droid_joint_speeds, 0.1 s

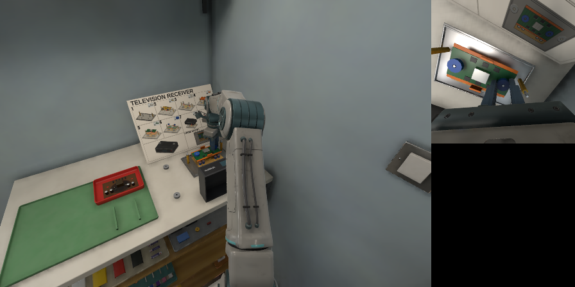R joints 31 47 14 70 -12 65 132, 642 -247 905, 0 -1 -100, 53 -85 1, 24. Torso joints 460. Base. Camera -1 108 1485, 69 -39 -61, -49 -87 0

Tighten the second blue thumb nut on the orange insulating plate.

[-0.06, -0.02, -0.11, -0.03, 0.09, 0.03, 1.19, 0.83, -0.011, 0.000, 0.000, 0.00]
